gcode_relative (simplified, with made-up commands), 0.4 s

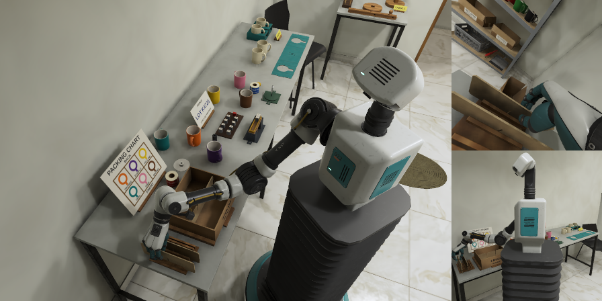R 608 -221 82, 4 4 -100, 77 64 6, 16, tips 15 31 125, 23 62 126, 7 62 126, -10 40 66, -21 39 59. Base. Camera 678 373 1227, -34 -59 -73, -87 49 1

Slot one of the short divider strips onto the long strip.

G91 G1 X-0.8 Y0.0 Z-0.9 A0.0 B0.0 C0.0 S0.0
M100 (thumb) 0.1 10.6 0.0
M100 (index) 0.9 -11.1 0.2
M100 (middle) 0.0 -10.2 0.2
